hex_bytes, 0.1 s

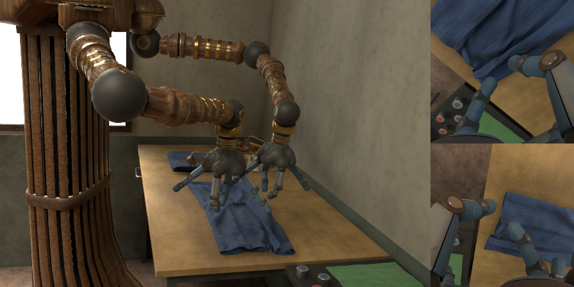R 47 494 1132, -4 100 0, 33 1 95, 30, tips 0 -25 179, 146 0 158, 0 25 178, -146 0 158. L 214 505 1291, -11 99 8, -26 -11 96, 30, tips 0 25 179, 146 0 158, 0 -24 179, -146 0 157. Base. Camera 1484, 2 26 97, 100 -7 0

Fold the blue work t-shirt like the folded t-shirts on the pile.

7EE8358547EC7EB7C3D838008008008008008008008008008008008007B077D8468227E68A9D88800800800800800800800800800800800800800800800
